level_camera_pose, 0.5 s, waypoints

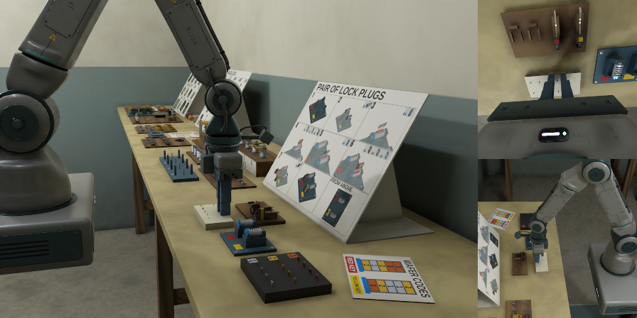R -30 304 918, 0 100 1, 28 1 -96, 12. Camera 331, 0 22 98, 100 0 0
R493576479500600501528501404012

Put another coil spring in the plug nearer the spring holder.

R493576480500600501528501404000
